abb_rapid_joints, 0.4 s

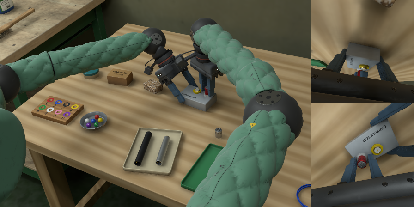R joints 93 0 -100 52 99 -84 73, 965 158 53, 0 0 -100, 38 93 0, 28. L joints 81 41 -85 72 118 -70 -68, 955 229 25, -1 -61 -79, 100 -2 0, 70. Torso joints 529. Camera -45 -472 900, 61 52 -60, 58 -81 -11
T_ROB_R: MoveAbsJ [93.1,0.2,-100.3,51.9,98.6,-83.5,73.0], vmax, fine, tool0;
T_ROB_R: g_MoveTo 28.4;
T_ROB_L: MoveAbsJ [81.0,41.2,-85.1,71.6,117.9,-69.8,-68.4], vmax, fine, tool0;
T_ROB_L: g_MoveTo 69.8;
Set_torso [529.3];

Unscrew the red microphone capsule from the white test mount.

T_ROB_R: MoveAbsJ [94.1,0.2,-102.3,52.1,100.6,-82.4,124.3], vmax, fine, tool0;
T_ROB_L: MoveAbsJ [81.0,41.3,-85.0,71.6,118.0,-69.9,-68.4], vmax, fine, tool0;
T_ROB_L: g_MoveTo 59.7;
Set_torso [528.4];
